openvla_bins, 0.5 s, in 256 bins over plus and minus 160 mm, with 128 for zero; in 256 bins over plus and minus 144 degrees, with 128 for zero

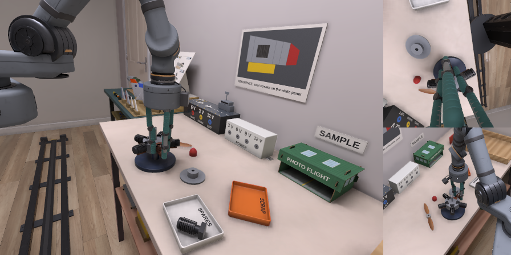R -90 68 588, -7 93 36, -57 26 -78, 35. Base. Camera 1155, 6 -93 -36

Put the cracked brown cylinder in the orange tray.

128 128 128 128 128 128 0 128 128 128
